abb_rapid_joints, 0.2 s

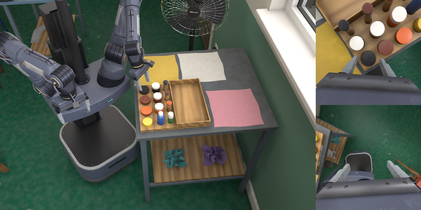R joints -11 7 7 91 -20 88 20, 396 -204 216, 0 0 -100, 0 -100 0, 110. L joints -51 -7 -31 134 -40 56 64, 310 209 74, 22 9 -97, 36 -93 -1, 67. Torso joints 382. Base. Camera 1276 -413 1238, -52 39 -76, 60 80 -1
T_ROB_R: MoveAbsJ [-10.6,7.2,7.2,91.3,-19.9,88.2,19.6], vmax, fine, tool0;
T_ROB_R: g_MoveTo 110.0;
T_ROB_L: MoveAbsJ [-51.4,-7.2,-30.6,134.0,-39.6,55.6,63.8], vmax, fine, tool0;
T_ROB_L: g_MoveTo 66.8;
Set_torso [381.6];
Set_base [0.0,0.0,0.0];

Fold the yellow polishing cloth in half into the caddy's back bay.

T_ROB_L: MoveAbsJ [-55.6,-10.5,-30.7,130.5,-38.3,63.2,63.4], vmax, fine, tool0;
